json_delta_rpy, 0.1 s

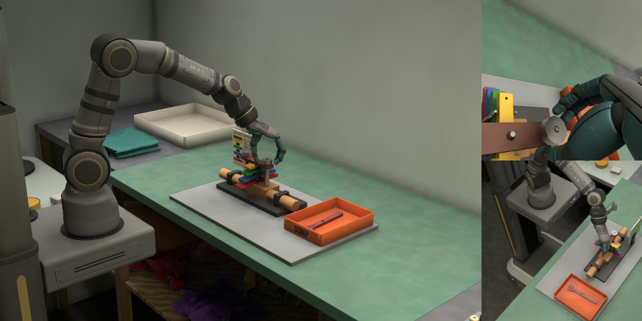R 510 -119 140, -1 1 -100, 74 -68 -1, 38, tips 12 14 104, 20 65 105, 5 65 106. Base. Camera -522 -1301 711, 59 73 -34, 78 -63 -1

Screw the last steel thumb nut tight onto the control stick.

{"arm": {"position": {"x": -0.2, "y": -0.3, "z": 0.5}, "rotation": {"roll": 0.0, "pitch": -0.1, "yaw": 6.3}}}
